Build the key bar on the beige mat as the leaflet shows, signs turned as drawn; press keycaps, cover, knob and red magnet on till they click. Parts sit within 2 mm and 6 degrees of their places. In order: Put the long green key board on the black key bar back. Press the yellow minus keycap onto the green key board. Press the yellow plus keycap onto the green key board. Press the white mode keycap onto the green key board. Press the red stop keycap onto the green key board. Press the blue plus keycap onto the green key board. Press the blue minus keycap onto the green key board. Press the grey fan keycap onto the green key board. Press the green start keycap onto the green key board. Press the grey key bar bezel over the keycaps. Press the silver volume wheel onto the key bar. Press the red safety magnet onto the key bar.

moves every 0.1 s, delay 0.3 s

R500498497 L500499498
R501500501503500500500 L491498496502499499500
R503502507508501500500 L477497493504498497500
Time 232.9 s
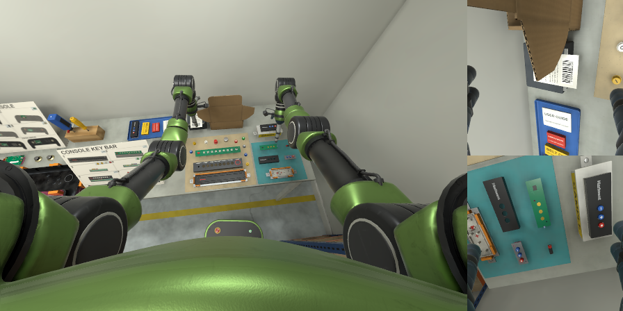C565 R558699385500600500501500600126t500425646i512574647m488574647e558613321 L450691407501588548499548412126t500575645i512426647m488426647e448629309

R506504515514501500500 L459495486507497495500
R508503521520502500500 L445492480510497493500
R512499520524502499500 L438489472512497493500
R516491514527503499500 L437487467513496493500
R519481506528504499500 L439485462513496494500
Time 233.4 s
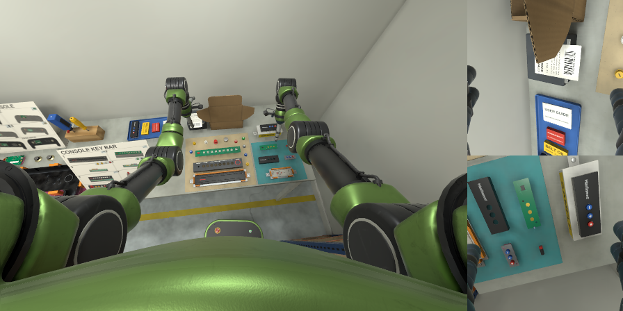C565 R559700389500600509502491600126t500425646i512574647m488574647e558616319 L442690405503585552502552415126t500575645i512426647m488426647e445632305

R521470498527504499500 L440482456514496495500
R521461494526504498500 L442480450514496496500
R520455492523504498500 L445479444514496497500
R519452493521503498500 L448478440514496498500
R518452496518503498500 L452479436513497499500
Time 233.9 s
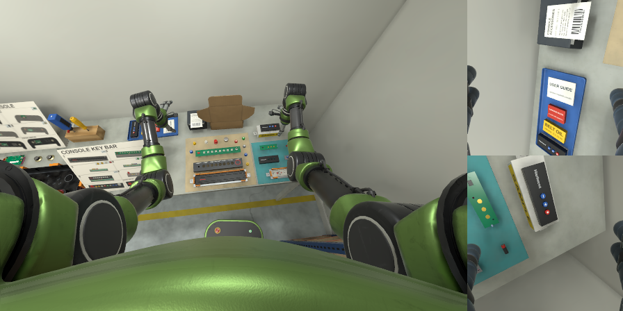C565 R566694395502590544506456589126t500425646i512574647m488574647e561634301 L417685391507574567512566426126t500575645i512426647m488426647e436643287

R517452499516503498500 L457480434512497499500
R516453503515503498500 L461482431512496499500
R516453506514503498500 L465485428511496499500
R516454509513503498500 L468490425510495498500
R516454512513502498500 L470496424510495497500
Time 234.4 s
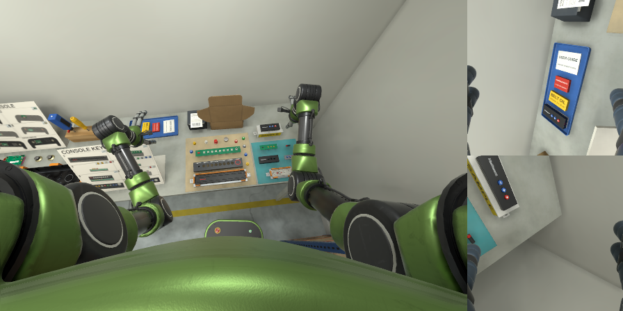C565 R574674395507574567508433574126t500425646i512574647m488574647e562643287 L396676367506560580517578440126t500575645i512426647m488426647e435651265

R516454515513502498500 L472503423509494496500
R516455516512502498500 L475511424509494494500
R516455517511502498500 L477521425509493492500
R516456518510502498500 L480530427509492489500
R516457517510502499500 L483537429511491487500
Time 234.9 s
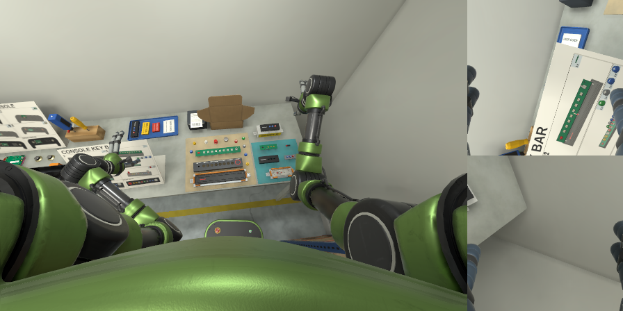C565 R580655400511560579509420560126t500425646i512574647m488574647e564643288 L383673337502547588524585453126t500575645i512426647m488426647e444653248

R515459516509502499500 L486541432512490486500
R513464514508502499500 L491543435514489486500
R511468512507502498500 L495541441514488487500
R510473510506502499500 L499536449514488488500
R508477507505501499500 L501528461512490491500
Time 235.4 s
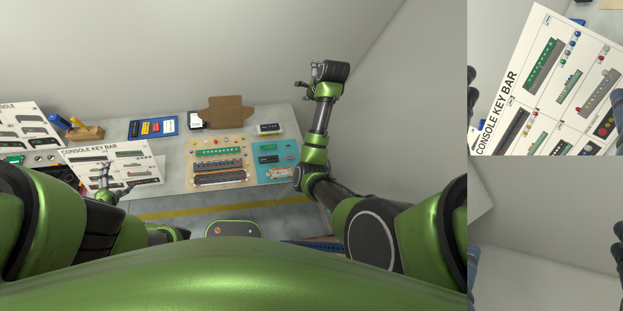C565 R587636408515548587509412547126t500425646i512574647m488574647e567638295 L375688305497532595544585473126t500575645i512426647m488426647e454653245

R505486504 L501517476
hold
L500502496501499499500
hold
L500500499
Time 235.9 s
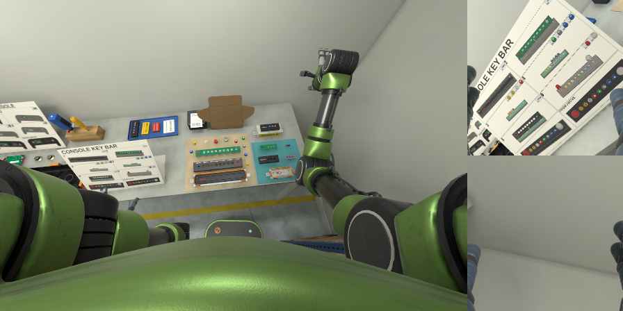C565 R590628411517543589508410542126t500425646i512574647m488574647e568636298 L374698291489518598556582491126t500575645i512426647m488426647e454653247

hold
hold
R500499498 L500500498
R501498497
hold
L500499498
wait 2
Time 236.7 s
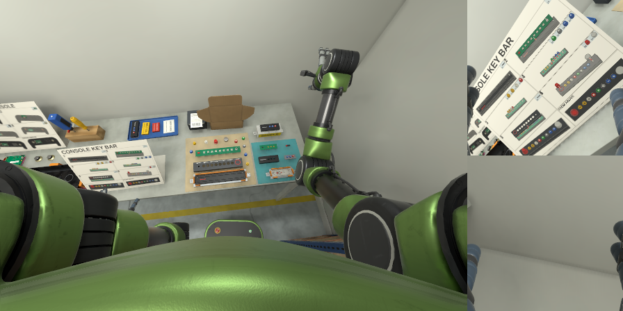C565 R590628411517542589508409541126t500425646i512574647m488574647e568636298 L374698290488518598557582492126t500575645i512426647m488426647e454653247

hold
L502496513500506502500
L506492528499512505500
L512488546499520508500
L520485558499525511500
L529485565499530513500
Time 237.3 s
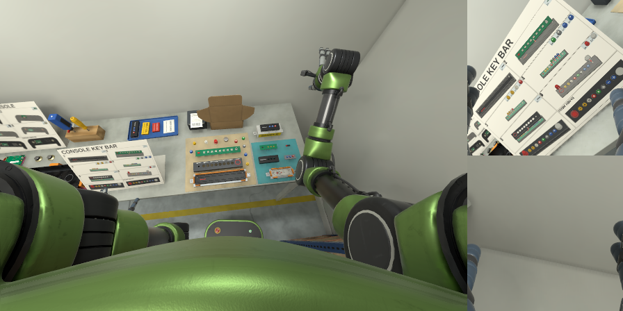C565 R590628411517542589508409541126t500425646i512574647m488574647e568636298 L375697294493518598554583489126t500575645i512426647m488426647e453653246

L537485567499533516500
L544486566500535518500
L551487562500537519500
L557489558501539521500
L563491553501541522500
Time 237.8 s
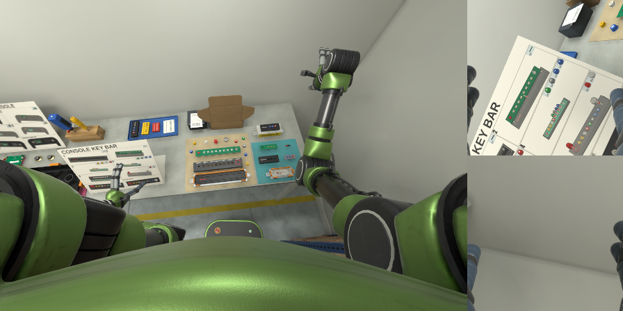C565 R590628411517542589508409542126t500425646i512574647m488574647e568636298 L385692317525521594533590471126t500575645i512426647m488426647e449654246

L568494547502544524500
L571495541503546526500
L571497534504548527500
L570498527505549528500
L566499520506549529500
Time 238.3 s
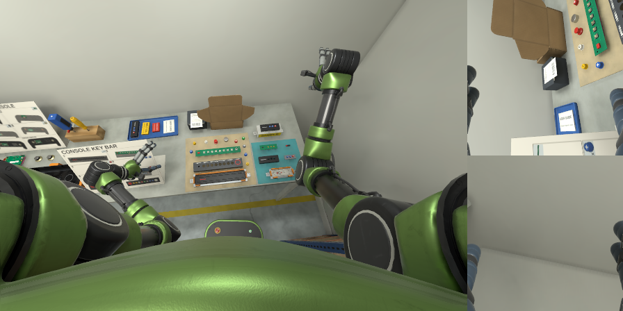C565 R590628411517542589508409542126t500425646i512574647m488574647e568636298 L410689339564535568485593466126t500575645i512426647m488426647e443653249

L562499514506549529500
L556499510506549529500
L551498507505548529500
L545496505505548530500
L540493503505548530500
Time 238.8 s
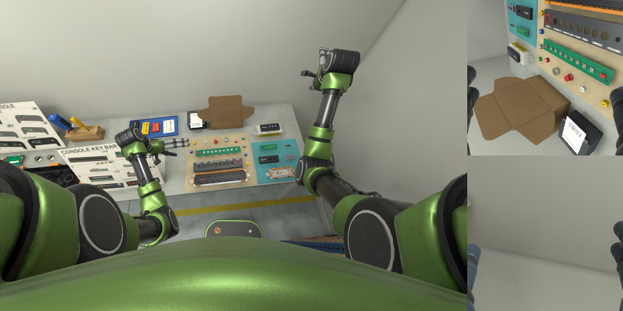C565 R590628411517542589508409542126t500425646i512574647m488574647e568636297 L440689348574565516434575506126t500575645i512426647m488426647e442652259

L534489503505547531500
L530485503505546532500
L526480503504545533500
L523475504504544534500
L520469505503542535500
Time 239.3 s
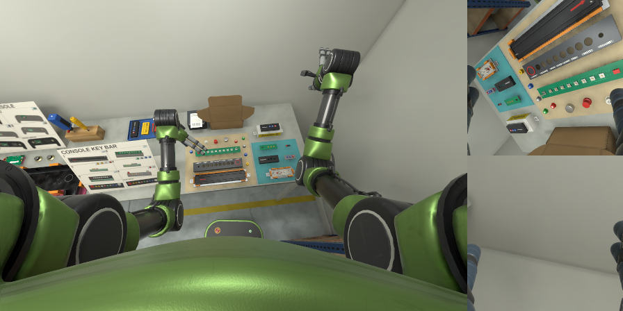C565 R590628411517542589508409542126t500425646i512574647m488574647e568636297 L455688349537591481430541559126t500575645i512426647m488426647e447651266

L518466505502539534500
L516464505502533531500
L513468503502526525500
L508477501501516517500
hold
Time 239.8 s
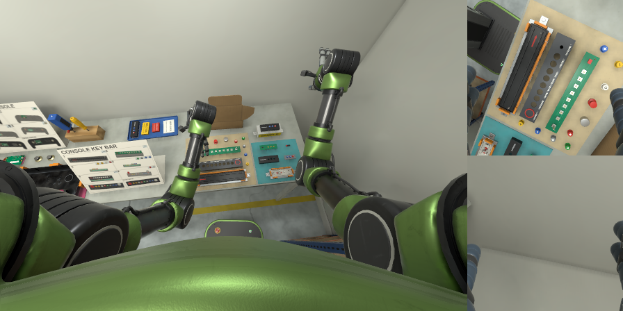C565 R590628411517542589508409542126t500425646i512574647m488574647e568636297 L462676352478595480463511592126t500575645i512426647m488426647e455650269

hold
R498499499
hold
hold
hold
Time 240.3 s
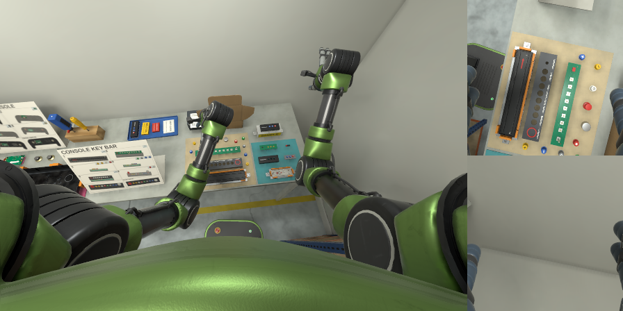C565 R590628411517542589508409541126t500425646i512574647m488574647e568636297 L464670353461591485475506597126t500575645i512426647m488426647e457650270

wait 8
L506508508501502495500t500492500i500509500m500509500
L513517518503503489500t500488500i500512500m500512500
L522527531504505483500t500489500i500511500m500511500
L528533539505506478500t500489500i500511500m500511500
L532538542506506476500t500489500i500511500m500511500
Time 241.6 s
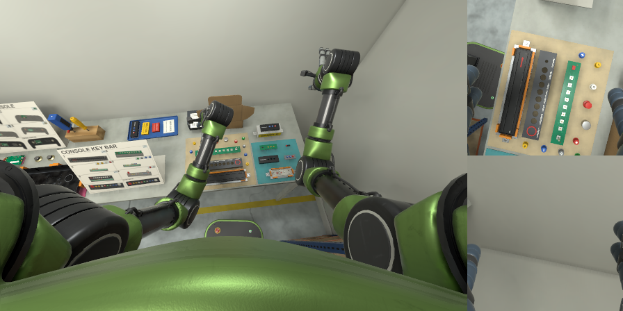C565 R590628411517542589508409541126t500425646i512574647m488574647e568636297 L465672355465593486477506597117t500568646i512434647m488434647e457650271

L531541541507506476500t500489500i500511500m500511500
L524542531506505480500t500489500i500511500m500511500
L516538521505504485500t500489497i500511496m500511496
L508527510t500489493i500511492m500511492
L504514504t500488487i500513486m500513486
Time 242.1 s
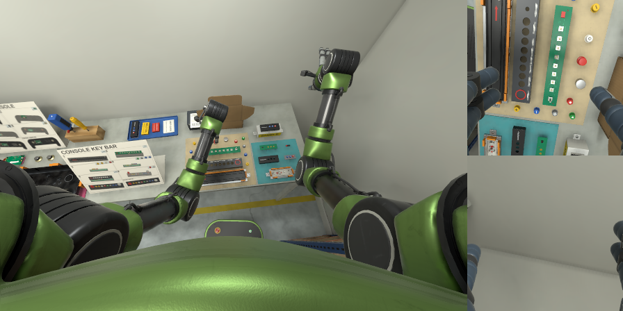C565 R590628411517542589508409542126t500425646i512574647m488574647e568636297 L478688371493600494487505599084t500551646i512450647m488450647e457648276

Lt500493496i500503500m500503500
L500501500501500499500t500487497i500508499m500508499
Lt500497496i500501497m500501497
Lt500491496i500508495m500508495
L499500499t500506499i500495499m500495499
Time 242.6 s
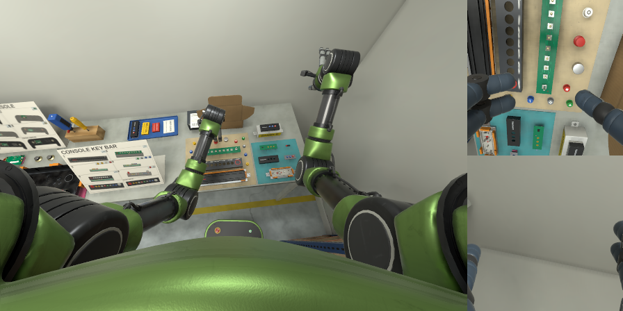C565 R590628410517542589508409541126t500425646i512574647m488574647e568636297 L480695374500600497489503599053t500535637i512464640m488464640e456648276

R499503499e500503501 L499503498t500501500i500499500m500499500e500504501
R499509498e500509501 L499509498t500493496i500506498m500506498e500510501
R499517498e500517501 L500516499t500501498i500500498m500500498e500517502
R500523499e500523501 L500523499t500497498i500503499m500503499e500523502
R500530499e500527500 L500530499t500506499i500496497m500496497e500526502
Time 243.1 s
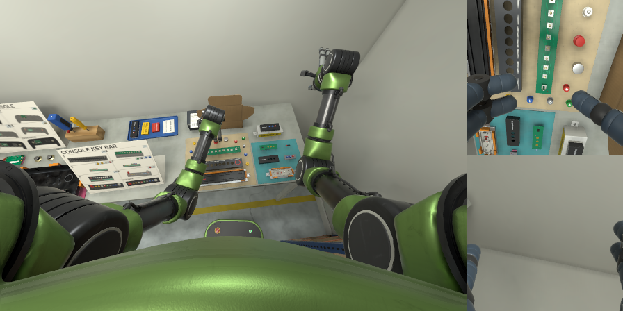C565 R590628411517542589508409541126t500425646i512574647m488574647e568636297 L480695374500600497489503599045t500531633i512468635m488468635e456648276

R500532499e500529499 L500533499e500527501
R499531499e499528499 L499531499i500497498m500497498e500527501
R499528498e500527500 L499528499e500527502
R499527498e500527501 L499527499e500527502
R499527498e500527501 L499528499e500527502
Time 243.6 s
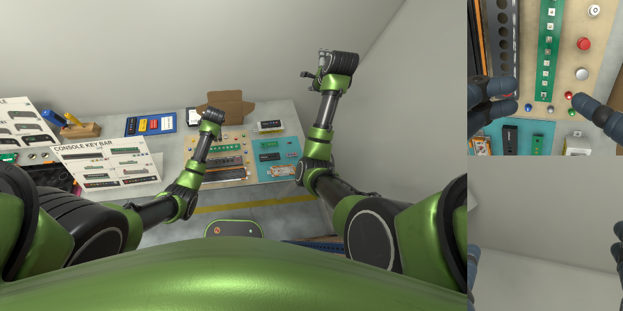C565 R590629411517542589508409542126t500425646i512574647m488574647e568635297 L480697374500600497489503599048t500533631i512468632m488468632e456647275

R499526499e500526502 L500526499e500527502
R499526499e500526502 L500526499e500527502
R499526499e500526502 L500526499e500527502
R500526499e500527502 L499526499e500527502
R500526499e500527501 L499527499e500527502
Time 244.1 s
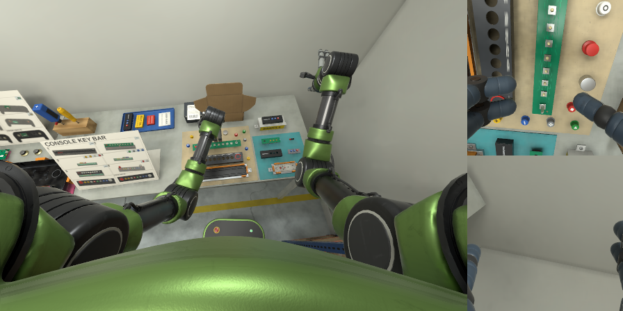C565 R590630411517542589508409541126t500425646i512574647m488574647e568637297 L480697374500600497489503599050t500534631i512467632m488467632e456648276

R500526499e500527501 L499526499e500527502
R499526499e500527501 L500527499e500527502
R499527498e500527501 L500527499e500527502
R499525498e500526502 L500525499e500527502
R499520498e500525504 L499520499e500527502
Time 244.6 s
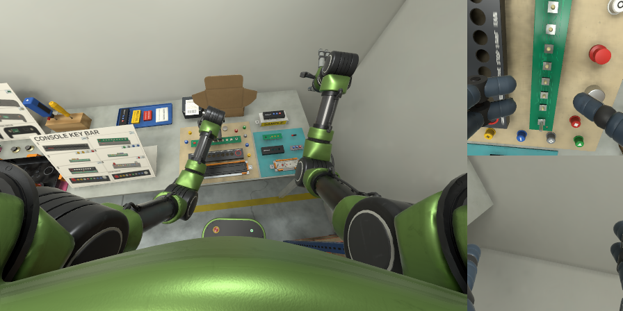C565 R590630411517542589508409541126t500425646i512574647m488574647e568637297 L480697374500600497489503599050t500534631i512467632m488467632e456648276

R499512499e500517504 L499513499e500519502
hold
hold
hold
hold
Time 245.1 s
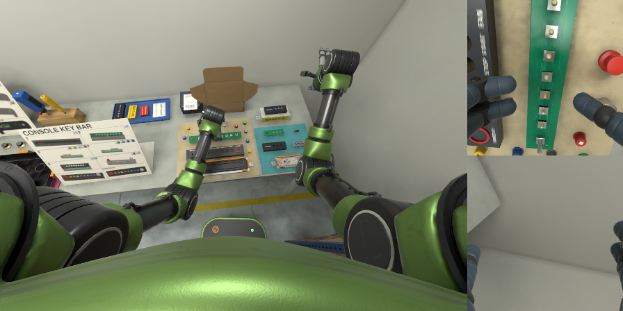C565 R590628410517542589508409542126t500425646i512574647m488574647e568636297 L480695374500600497489503599050t500534631i512467632m488467632e456648276

R500500499 L500508499
L500516500
L500521500
L500521500
L500518499
L500515498
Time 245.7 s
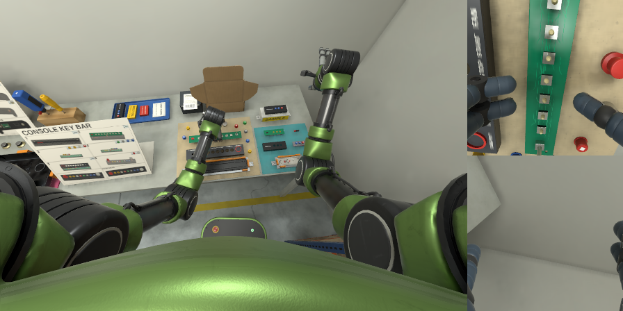C565 R590628411517542589508409542126t500425646i512574647m488574647e568636297 L480698374500600497489503599050t500534631i512467632m488467632e456648276

hold
L499505499
hold
Lt500496499i500505499m500505499
Lt500495499
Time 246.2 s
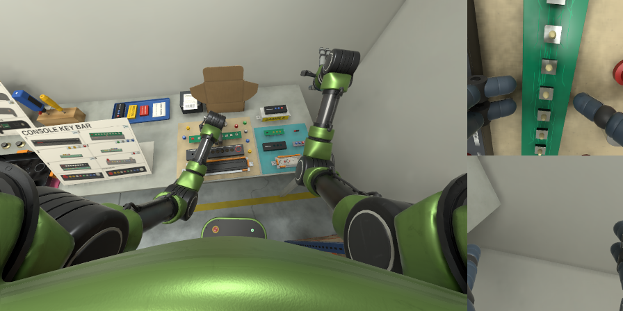C565 R590628411517542589508409541126t500425646i512574647m488574647e568636297 L480705374500600497489503599050t500534631i512467632m488467632e456648275

hold
Lt500494499i500506499m500506499
Lt500494500
Lt500499500i500502500m500505500
Lt500499499m500501500
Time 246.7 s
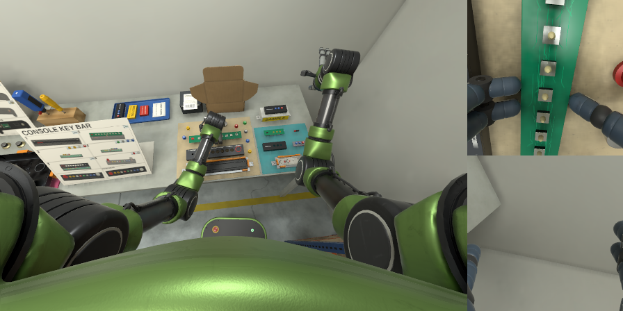C565 R590628411517542589508409542126t500425646i512574647m488574647e568636297 L480705374500600497489503599041t500529630i512471631m488471631e456648275

Lt500497498i500501499m500501499
hold
Li500502499m500502499
hold
Li500503500
hold
hold
L500499499
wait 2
L499498499
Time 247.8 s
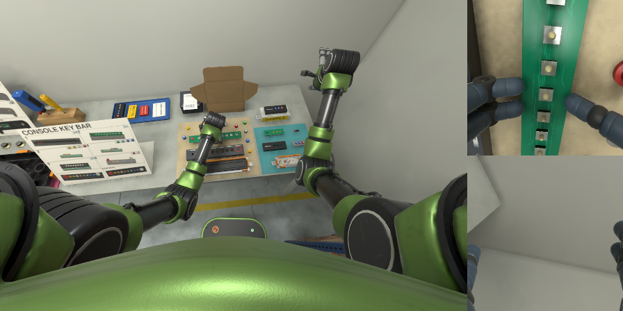C565 R590628411517542589508409541126t500425646i512574647m488574647e568636298 L480705374500600497489503599034t500526628i512474631m488474630e456648276

L499497499
L499496500t500498500m500502500
L499490500
L500483498i500502499
L501477489t500498500m500502500
L502474478i500502500
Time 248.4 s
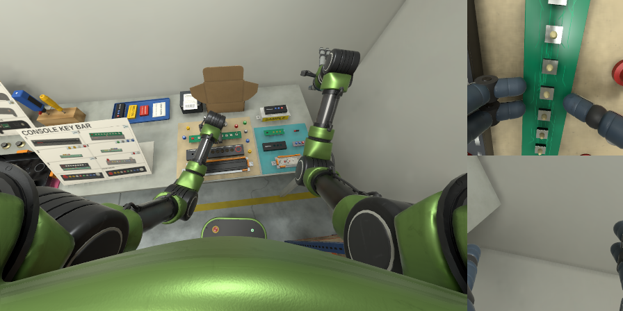C565 R590628411517542589508409542126t500425646i512574647m488574647e568636297 L480704374500600497489503599031t500524628i512476630m488476630e456648275

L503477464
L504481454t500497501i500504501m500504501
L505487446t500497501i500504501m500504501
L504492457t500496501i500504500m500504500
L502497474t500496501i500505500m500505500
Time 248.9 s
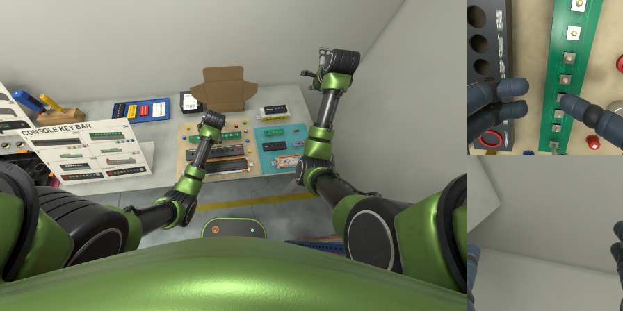C565 R590628411517542589508409541126t500425646i512574647m488574647e568636297 L481694365501600498489502599025t500521628i512479630m488479630e455651268

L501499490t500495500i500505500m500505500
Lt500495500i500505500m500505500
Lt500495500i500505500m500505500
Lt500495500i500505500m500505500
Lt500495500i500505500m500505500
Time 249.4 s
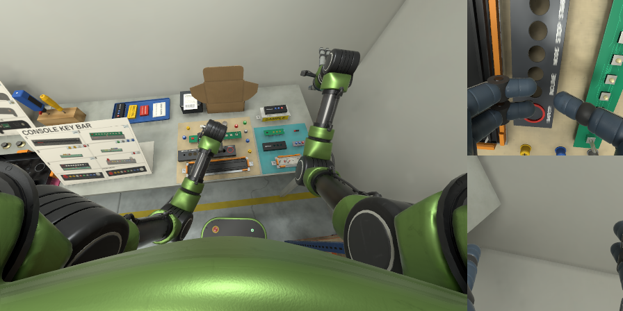C565 R590628411517542589508409542126t500425646i512574647m488574647e568636298 L483693355500600498489502599012t500514629i512486631m488486631e452652260

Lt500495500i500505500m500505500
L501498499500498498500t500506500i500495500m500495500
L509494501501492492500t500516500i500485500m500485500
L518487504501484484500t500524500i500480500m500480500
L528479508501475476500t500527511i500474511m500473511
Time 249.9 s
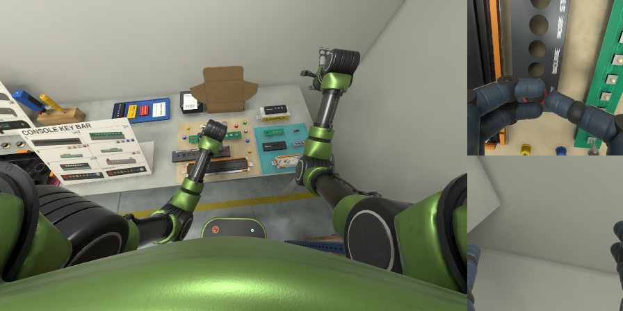C565 R590628411517542589508409541126t500425646i512574647m488574647e568636298 L483693355501600497488503599001t500509630i512491631m488491631e452652260

L535471511501467469500t500527516i500476515m500476515
L538463515501462464500t500526513i500475512m500475512
L537457519500460462500t500525506i500474506m500474506
L534452522499459461500t500526501i500471502m500471502
L530449524498459460500
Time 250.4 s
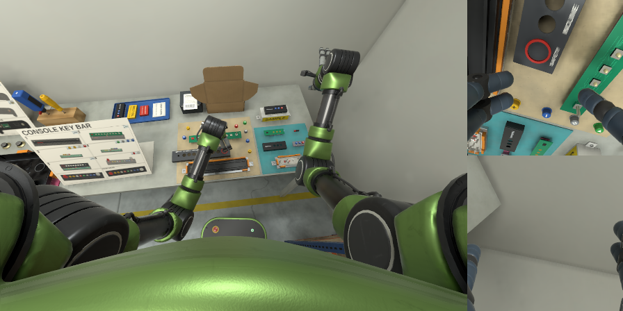C565 R590628411517542589508409542126t500425646i512574647m488574647e568636298 L493686357529596503461508592069t500545643i512459643m488458643e453652261

L523446526498459460500
L517444527497459460500
L511443528496459460500
L505443527495459459500
L498445526494459459500
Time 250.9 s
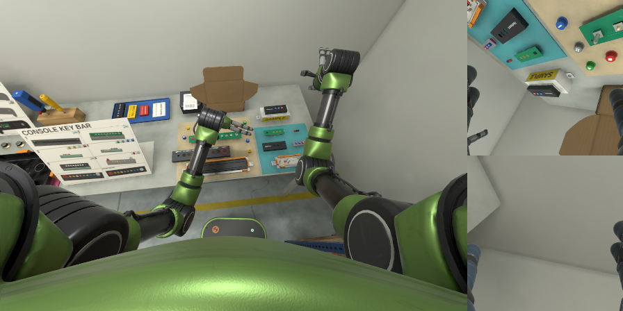C565 R590628411517542589508409541126t500425646i512574647m488574647e568636297 L507665368566569531430541558126t500575645i512426647m488426646e454651264

L491446524493460459500
L485449522491460460500
L480452520490460460500
L475457517489460460500
L471461513489460460500
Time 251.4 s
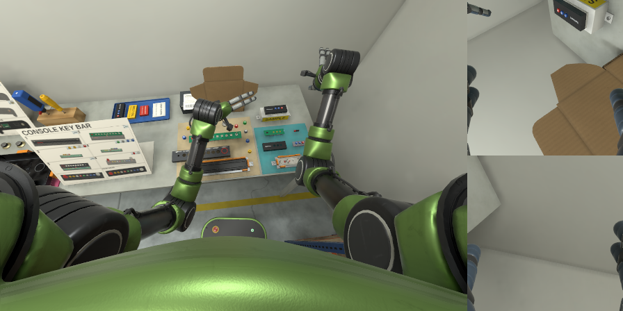C565 R590628411517542589508409541126t500425646i512574647m488574647e568636298 L507640381564530571449585510126t500575645i512426647m488426646e455650268

L468467509488460460500
L467472504486461460500
L467477499485461460500
L467482494484462460500
L468487489483462461500
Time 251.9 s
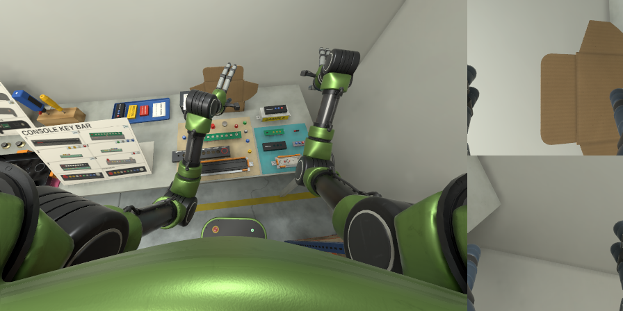C565 R590628411517542589508409541126t500425646i512574647m488574647e568636297 L496625387533517593500598483126t500575645i512426647m488426646e456650271

L470492484482462461500
L474496479480462461500
L477499475480462461500
L482502470478463461500
L487504465477464462500
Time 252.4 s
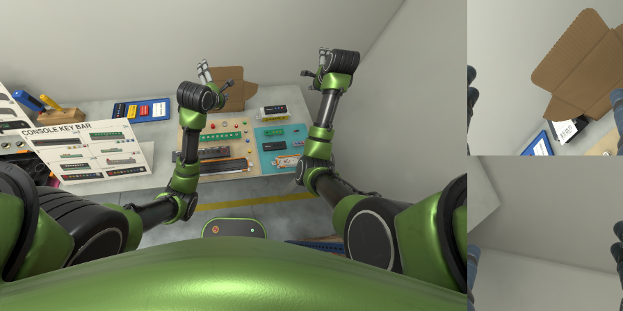C565 R590628411517542589508409541126t500425646i512574647m488574647e568636297 L483619384493532594562575479126t500575645i512426647m488426646e456648275

L492503462477465464500
L497503462478468467500
L501502465480472471500
L503501470483478477500
L502500480489486485500
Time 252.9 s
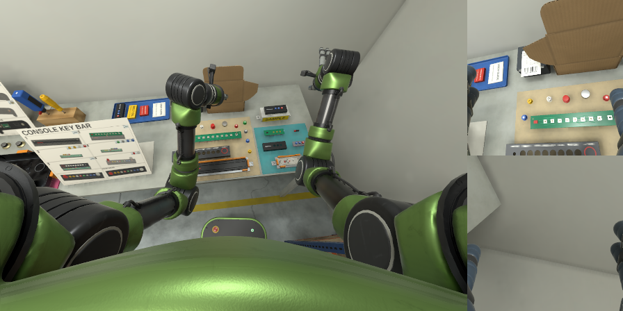C565 R590628411517542589508409541126t500425646i512574647m488574647e568636297 L476621370477567570596528505126t500575645i512426647m488426646e457647279

hold
hold
hold
hold
hold
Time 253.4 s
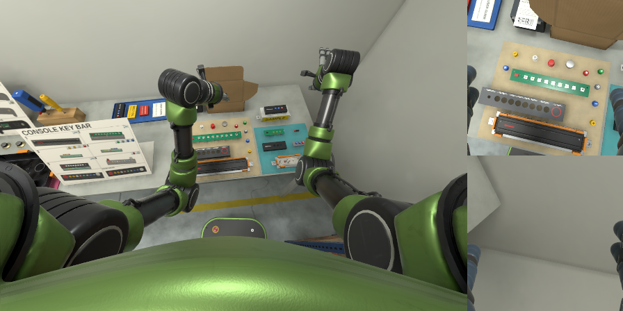C565 R590628411517542589508409542126t500425646i512574647m488574647e568636297 L477622361482584551597506526126t500575645i512426647m488426646e457646281

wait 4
R500499501 L499504499505507503500t500494500i500505500m500505500
R500500503499500500500 L499511500509516506500t500487500i500512500m500512500
R500500504 L499518500513526513500t500488500i500512500m500512500
R500500505498500500500 L499523501514534519500t500489500i500511500m500511500
R500501506 L500527502514538526500t500488500i500511500m500511500
R501501507498500500500 L501529503514540531500t500488500i500511500m500511500
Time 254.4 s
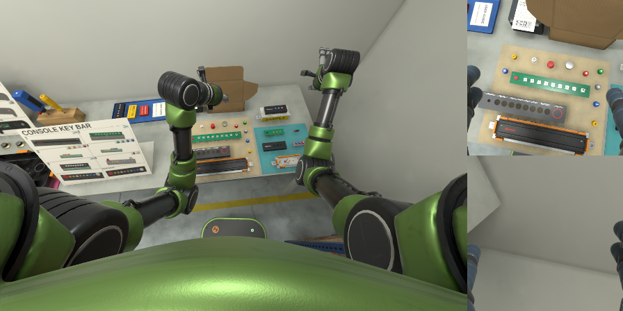C565 R590628411517543589508410542126t500425646i512574647m488574647e568635298 L477624361484580558598509516114t500566646i512435647m488435647e455648276

R501501507498500501500 L501531504513540534500t500489500i500511500m500511500
R502501508498500501500 L501530504513539536500t500489496i500511498m500511498
R502501508498500501500 L501530504512538539500t500488491i500511493m500511493
R502501508498500500500 L501530504511537540500t500487486i500512488m500512488
R501501509498500500500 L502529505509536542500t500496498i500503499m500503499
